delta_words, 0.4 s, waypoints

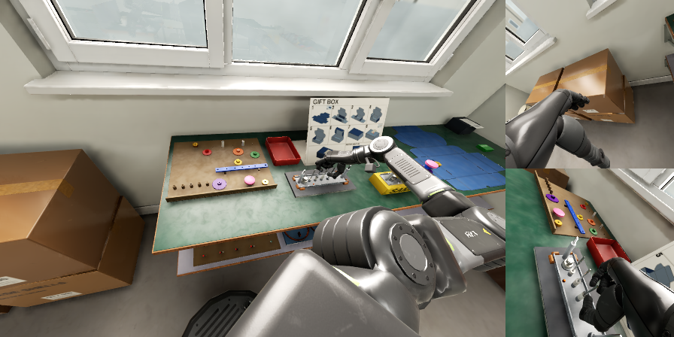R 356 506 470, -10 99 0, -84 -9 54, 9, tips 18 30 106, 18 64 108, 7 44 74, -10 40 63, -21 39 59. L -447 310 16, 0 100 0, 71 0 -70, 96, tips 15 12 123, 21 -106 124, 4 -106 125, -13 -107 122, -28 -104 102. Base. Head -46 41. Camera 558, 8 73 68, 99 -10 0

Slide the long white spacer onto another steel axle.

R left 34 up 56 away 21 cw 1t500499500i500500500m500500500r500500503l501500500 L right 0 tipaway 0 B500500500
